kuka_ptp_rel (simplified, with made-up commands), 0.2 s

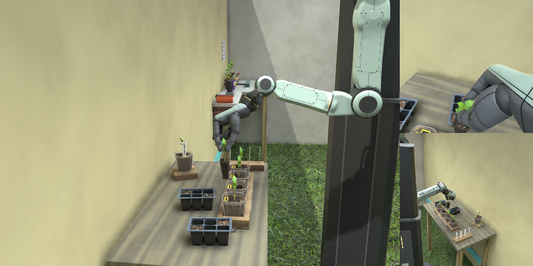R joints 69 -9 115 20 -65 14, 344 -380 226, 45 12 -88, 26 -97 0, 0, tips 20 44 149, 22 68 150, 8 53 85, -13 49 75. Torso joints 837. Base. Camera 1457 215 633, -82 -51 -27, -52 85 -3

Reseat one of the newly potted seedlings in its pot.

PTP_REL {A1 0.00, A2 0.15, A3 -0.20, A4 0.00, A5 -0.01, A6 0.00}
GRIP(0.4)
